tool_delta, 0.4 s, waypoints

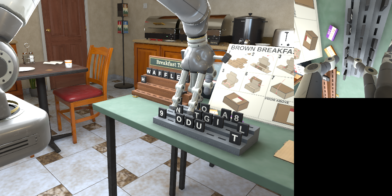R 197 219 786, 23 95 23, -67 32 -67, 22, tips 0 -24 176, 30 122 160, 0 22 179, -30 124 157. Base. Camera 340, 0 29 96, 100 -1 0

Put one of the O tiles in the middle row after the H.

R509505507500500500501t500500500i500504496m500500500r500499500
